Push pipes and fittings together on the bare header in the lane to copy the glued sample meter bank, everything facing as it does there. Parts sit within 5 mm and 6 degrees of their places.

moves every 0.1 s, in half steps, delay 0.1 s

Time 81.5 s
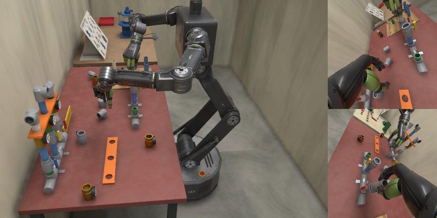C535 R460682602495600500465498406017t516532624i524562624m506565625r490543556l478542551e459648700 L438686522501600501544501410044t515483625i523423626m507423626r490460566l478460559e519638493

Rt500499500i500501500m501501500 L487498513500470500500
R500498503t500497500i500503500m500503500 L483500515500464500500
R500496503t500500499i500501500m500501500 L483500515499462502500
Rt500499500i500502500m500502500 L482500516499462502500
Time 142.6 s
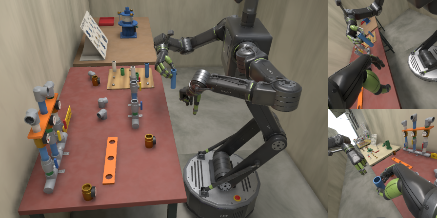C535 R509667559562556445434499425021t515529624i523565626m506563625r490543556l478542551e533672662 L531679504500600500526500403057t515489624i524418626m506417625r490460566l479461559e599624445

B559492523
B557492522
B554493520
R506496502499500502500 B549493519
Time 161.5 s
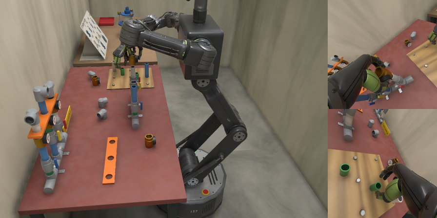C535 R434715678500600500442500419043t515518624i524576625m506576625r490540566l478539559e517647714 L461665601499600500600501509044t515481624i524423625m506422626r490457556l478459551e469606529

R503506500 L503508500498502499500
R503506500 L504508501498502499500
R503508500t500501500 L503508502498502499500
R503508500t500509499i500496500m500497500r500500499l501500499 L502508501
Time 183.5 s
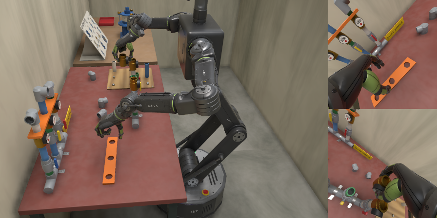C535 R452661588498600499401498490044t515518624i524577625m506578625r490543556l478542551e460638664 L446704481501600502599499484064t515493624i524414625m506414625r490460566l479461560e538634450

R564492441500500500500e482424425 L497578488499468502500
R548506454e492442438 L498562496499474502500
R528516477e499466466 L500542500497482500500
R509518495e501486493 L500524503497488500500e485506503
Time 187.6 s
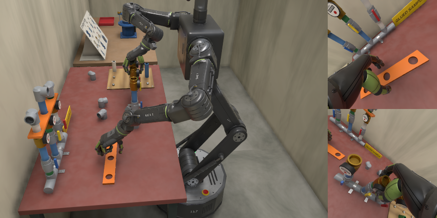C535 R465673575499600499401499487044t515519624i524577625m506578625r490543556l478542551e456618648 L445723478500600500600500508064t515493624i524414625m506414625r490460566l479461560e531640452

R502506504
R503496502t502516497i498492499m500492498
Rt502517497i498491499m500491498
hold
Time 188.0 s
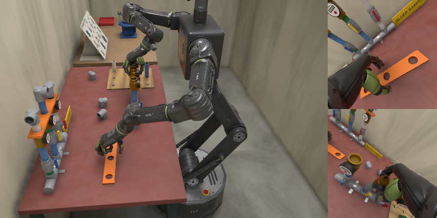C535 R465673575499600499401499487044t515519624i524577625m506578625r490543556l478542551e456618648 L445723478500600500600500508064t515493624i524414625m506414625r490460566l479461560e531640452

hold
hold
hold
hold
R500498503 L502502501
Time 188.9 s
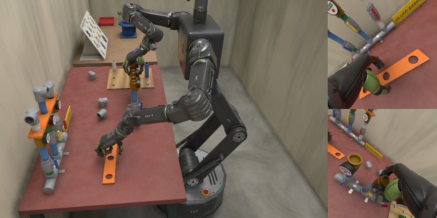C535 R464673575499600499401499487044t516519624i523577625m506578625r490543556l478542551e456618648 L444725477501600500600499508064t515493624i524414625m506414625r490460566l479461560e531640452

Rt500515498 L500508503t500496500i500504500m500503500r501500500l500499500
Ri499493499m501493498 L499508502t501490500i499505500m500505500r500500499l500499499
Rt500514498 L500508500t500501500i500502500m500502500r500500501l501500500
L501508498t500501500
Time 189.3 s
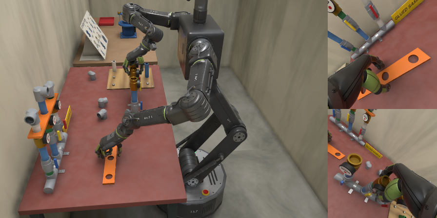C535 R464673575499600499401499487044t515518625i523577625m506577625r490543556l478542551e456618648 L444727477500600500600499508052t515485624i523418625m506418625r490460565l478461559e530642452

Rt500513498i499494499m500494499 L500508500499500502500
L502508501t500502500
L502506501
Rt500512498 L500506503
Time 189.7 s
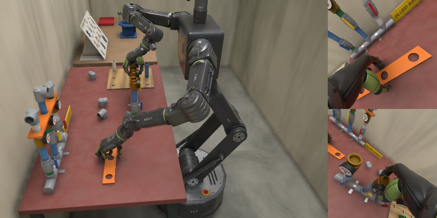C535 R464673575499600499401499487044t515518625i524577625m506578625r490543556l478542551e456618648 L444729477500600500600500508055t515488624i524418625m506418625r490460566l479461559e529643453

L502508504
L503508502
L502496501i500499500
Lm501499501
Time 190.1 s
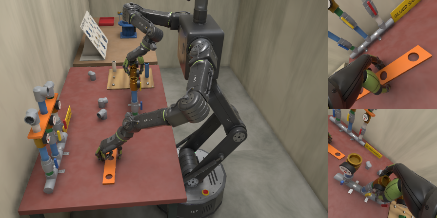C535 R464673575499600499401499487044t515518625i523577625m506578625r490543556l478542551e456618648 L444730477499600500600501508055t515489624i524418625m506418625r490460566l479461559e529643453

L502498501m501500501
hold
hold
hold
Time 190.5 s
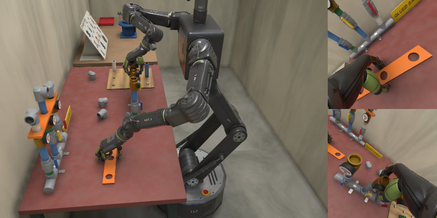C535 R464673575499600499401499487044t515518625i523577625m506578625r490543556l478542551e456618648 L444730477500600500600500508056t515489624i524418625m507417625r490460566l479461559e529643453

Rt500508499i499496500m500496499 Lt500498500i500501500m500501500
R502500501t500502500i500499500m500499500 Lt500491500i500504500m500504499r500500499l500500499
Rt500498500i500502500m500502500 Lt501479497i499510499m500510498r500500497l500500498
R502498504t500499500i500501500m500501500 Lt502475496i499513499m499513498l500500497
R502496504t500498500i500503500m500503500 Lt502472493i499515498m499515497r500500497
Rt500499500i500501500m500501500 Lt502476494m499513497r500500497l501499497
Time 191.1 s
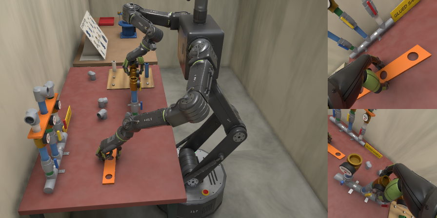C535 R464673575499600499401499487048t515516625i524578626m506579625r490543556l478542551e456618648 L444730477500600500600500508043t515480624i523422625m506422625r490460564l479461558e529643453

R502496501t500494500i500505500m500504500r500499502l500499501 Lt502472492i499516497m500515496r500500497
R502494501t500493500i500505500m500504500r500497503l501497503 Lt503469490i499517496m500516495r500500497l501499498
R503484502t500491500i500508500m500507500r500498506l500499504 Lt503466489i498518496m500517495r500500497l500500498
R502468504i500505500r500499504l500499503 L502494501t503463487i498522495m499521494l500500498
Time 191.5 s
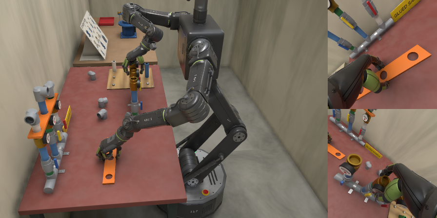C535 R464673575499600499401499487056t515512625i524583626m506583625r490541558l478540552e456618648 L444730477500600500600500508042t515480624i524423625m506423625r490460561l479460555e529643453

R501440506r500500503l500500502e514438508 L502482501r500499497l500500498
R497422513t500507500i500494500m500493500r500500505l501499505e521424522 L500464503t503464488i498521496m499519495l500499498
R484442546t500512500i500489500m500488500e524458564 L501436506t502467489i499518496m500517495
R470478583t500506500i500494500m500493500 L504412508t502470491i499516497m500515496r500499499
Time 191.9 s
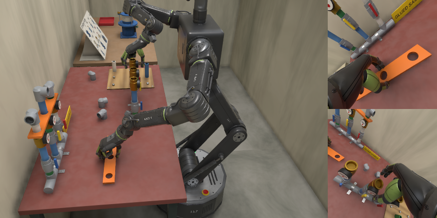C535 R464661576499600498401498487065t515507625i524586626m506586625r490540563l478539556e459607650 L444727477500600500600500508042t515480624i523424625m506424625r490460557l479460552e530642452

R463500603t501509499i500496500m500496499r500501500l500501500 L504398521500500500500t502474492i499514497m500513496l500499499
R462508604500498500500t500502500i500497500m500498500r500501500l500501500 L507396531t502476494i499513498m499512497r499499499
R462512600t500501500i500498500m500498500r500500501 L509398540t502478495i499511498m499511497r499498499
R464514599t501514497i499490498m500491498r500500499l500500499 L513404548
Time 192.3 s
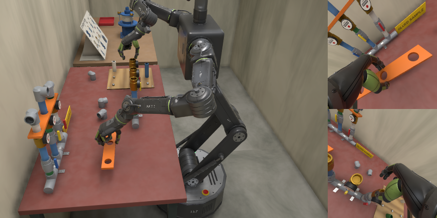C535 R456660596499600498401499487045t515518624i524578626m506578625r490541566l479539559e467611676 L445707481500600500600500509042t515481624i524424625m507424625r490459556l478458551e535636451

R465518597t500501500i500499500m500499500r500499500l500499500 L513410558
R464518599e584532588 L514416567t502476494i499512498m500512497
R462520600501500498500t499493501r500500501e587528578 L517422576t502472493i499514498m500513497
R461520599e585530566 L518426580t502470492i498515498m500515496
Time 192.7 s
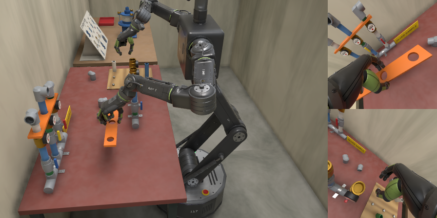C535 R448664617499600499401499486038t515521624i523574625m506574625r490540566l478539559e483619698 L447687493500600500600500509042t515481624i524424625m506424625r490457556l478458551e535633451

R462522597e581528553 L519432583t503469491i498516497
R462524597e578522543 L519438586501500498500m499515495e438488515
R463526596499498502500 L519442589t503471492i499515497e426486521
R463528596 L520446592e414482529
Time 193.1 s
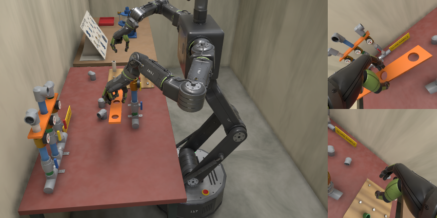C535 R439669639500600499401500486043t515518624i524576626m506575625r490540566l478539559e500625710 L451673511500600500600500509042t515481624i524424626m507424625r490457556l478458551e524631453

R463532596 L521452593t503473493i499514497m500513496e407482541
R465534594502500501500 L522454596500498500500i499513497e402476551
R464536591 L522458596t502474493e402470561
R465540590 L523462597t502475494m499512497e404464575
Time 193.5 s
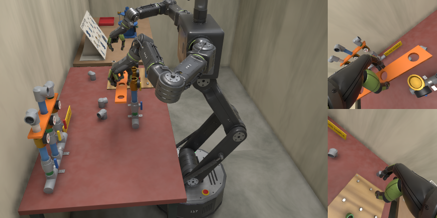C535 R430676660500600499401500485043t515518624i524576626m506575625r490540566l478539559e512628715 L455662531500600501600500510042t515481624i524424626m507424625r490457556l478458551e504627461

R467546588500500500500 L522464598e409460584
R468554584 L524470600501500498500t502473493e424440588
R471560576 L525474598e442420594
R475566564 L523476594e456416595
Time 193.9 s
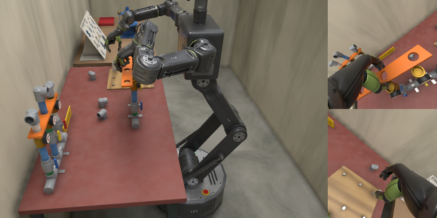C535 R422687679501600499401501485043t515518624i524576626m506575625r490540566l478539559e515629715 L459655553500600501600500510042t515481624i524424625m506424625r490457556l478458551e485617479

R484568546502498501500 L522486583e469432588
R491560528 L518492568e477458576
R496544512 L512500543
R499524502 L507504523
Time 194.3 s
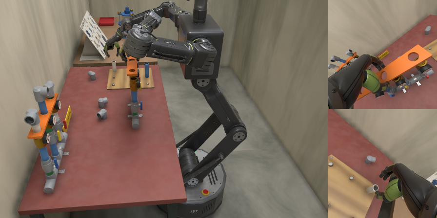C535 R418702691501600500401501484043t515518624i524576626m506575625r490540566l478539559e511631714 L463652572500600501599500510042t515481624i524424625m506424625r490457556l478458551e477602498

R502510497
L504500501
hold
R503498500
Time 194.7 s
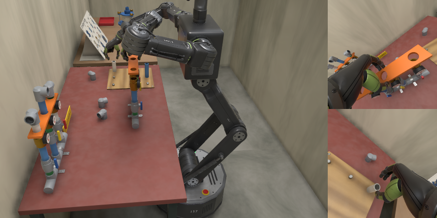C535 R418706691500600500401500484043t515518624i524576626m506575625r490540566l478539559e510632714 L463653575500600501599500510042t515481624i524424625m506424625r490457556l478458551e475602501

hold
hold
hold
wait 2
R501496496 L504498495
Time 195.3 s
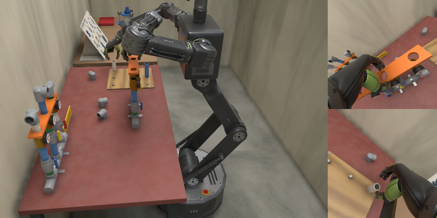C535 R418706692500600500401500484043t515518624i524576626m506575625r490540566l478539559e510632714 L464653576500600501600500510042t515481624i524424625m506424625r490457556l478458551e475602502

R502494494 L503498492
R502494494 L502498494
hold
hold
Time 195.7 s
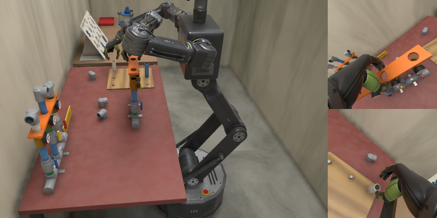C535 R418706691500600500401500484043t515518624i524576626m506575625r490540566l478539559e510632714 L464653575500600501600500510042t515481624i524424625m506424625r490457556l478458551e476603501

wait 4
R502500497 L502500497
R504504498 L502504497i498513498m500513496
R504508501 L501508498
R504508501 L501508498
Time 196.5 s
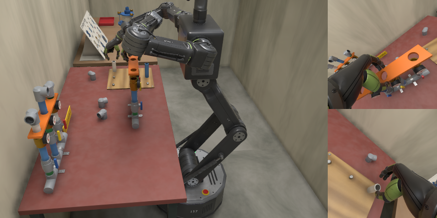C535 R418706691500600500401500484043t515518624i524576626m506575625r490540566l478539559e510632714 L464654575500600501600500510042t515481624i524424625m506424625r490457556l478458551e475603501

R503508500 L501508498
R503508500 L501508498
R504508501 L503508500498500499500
R504508501 L503508500
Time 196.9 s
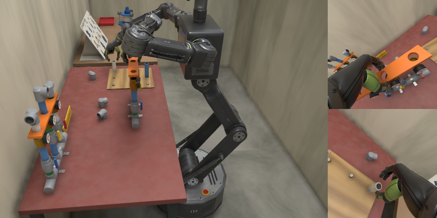C535 R418709691500600500401500484043t515518624i524576626m506575625r490540566l478539559e510633714 L463656575500600501600500510042t515481624i523424626m507424625r490457556l478458551e475604501

R504508501 L501508498
R503506500 L502508497
R503506500 L502508497
R504508498 L501508498
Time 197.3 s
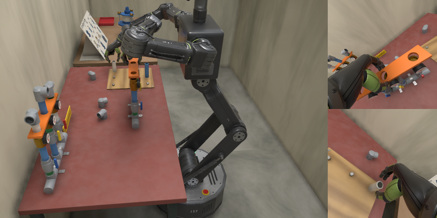C535 R418711692500600500401500484043t515518624i524576626m506575625r490540566l478539559e510633714 L463658575501600500600499510042t515481624i523424626m507424625r490457556l478458551e474605502

R504508498t500504500i500498500m500499500 L501508498500498500500
R501508498500502500500t501510499i500495499m500496499r500500498l501501499 L501508498
R501508498t500505499i500497499m500498499r500500499l501500500 L501508498
R501508498t501517496i499491498m500491498r500500498l500501499 L501508498
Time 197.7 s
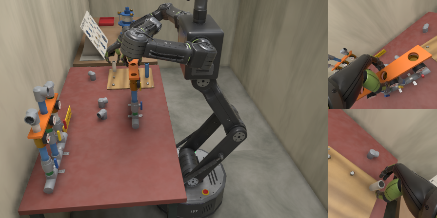C535 R418714692500600500401500484038t515522624i524574626m506574625r490540566l478539559e509634713 L463661575501600500599499511042t515481624i523424626m507424625r490457556l478458551e474607502

R502506497t500503500i500498500m500499500r500500501l500500501 L502508497497500500500
R502506497t501512497i499494499m500494499r500500498l500500499 L502508497
R504508498t499491502i501502501m500502501r500500501l500500501 L503506500500500500500
R501510498t499490502l500500501 L503508500
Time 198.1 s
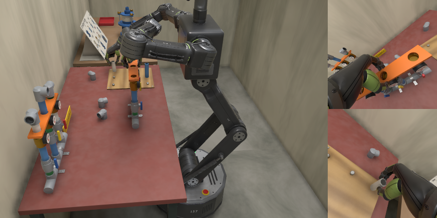C535 R418716692500600500401500485023t516531623i523569625m506569624r490540565l479539559e508634713 L463663575501600499599499511042t515481624i523424626m507424625r490457556l478458551e473608503

R501508498t499487502i501503501m500503501 L502506497
R501496498t500495501m500501501 L501498498
Rt501500500
Rt500502500 L502498497
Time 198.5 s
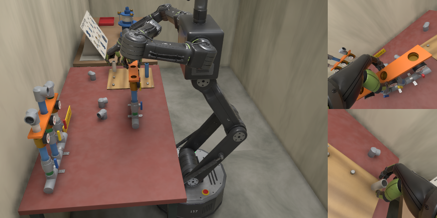C535 R418717692500600500401500484036t515520624i524571625m506571625r490540566l478539560e507635713 L463664575501600499599499511042t515481624i523424626m507424625r490457556l478458551e473608503

Rt500502500
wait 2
R502498497t500502500i500498500m500498500 L502500497t502476494i499512498m499512497
Rt500506499i499497499m500497499l500500499 Lt501489498i500505499m500505499
Rt500504500i500496500m500496500l501500500 Lt500501500i500499500m500499500
Rt501510498i499495499m500495499r500500499l501500499
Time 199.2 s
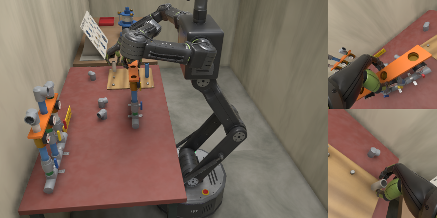C535 R418717692500600500401500484030t515524624i524570625m506569625r490540566l478539560e508635713 L463664575501600499599499511043t515482624i523424625m506424625r490457556l478458551e473608503

Rt500503500i500497500m500496500r500500501l501500500 L504498498t500503500i500497500m500497500
R504496498t500504499m500498499r499500500 L504496498t500501500i500498500m500498500
R504494498t501517495i499492498m500492497r500500498l500500498 Lt500503500i500496500m500496500
R501490498t503531487i498485495m499486493r500500497 L501496498t500506500i500496500m500496500r500501502l500501501
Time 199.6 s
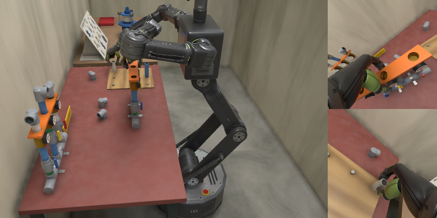C535 R419717692500600500401500484023t515529624i524566625m506566625r490540566l479539559e508635713 L463664575501600499599499511048t515484624i523421625m507421625r490457556l478458551e473608503

R501480498t504534484i498483494m499483492r500500497l500500497 L501494498t500505500i500497500m500497500r501503503l501503503
R502466497t503533485i498482494m499482493r500500497l501500497 L501492498t500506500i500496500m500496500r500502506l501502505
R502438494500494500500i497481494m500482493r500500497 L501484498t500504500i500496500m500496500r500501504
R505412491500488500500r500500497l501501498 L503474492500502500500l500500502
